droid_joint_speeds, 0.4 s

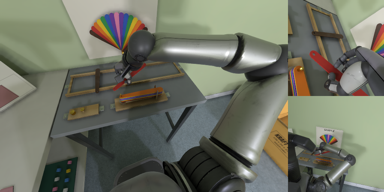R joints 143 49 64 120 -78 -61 43, 440 -56 87, 0 -1 -100, 90 44 0, 7, tips 15 25 90, 15 51 92, 6 37 53, -8 36 48. Torso joints 523. Base. Camera 121 -27 389, 58 -21 -79, -34 -94 0

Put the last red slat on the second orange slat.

[0.34, -0.08, -0.07, 0.32, -0.06, -0.49, 1.15, 1.00, 0.000, 0.000, 0.000, 0.000, 0.000, 0.000, 0.000, 0.000, 0.000, 0.000, 0.000, 0.000, 0.001, 0.000, 0.000, 0.000]
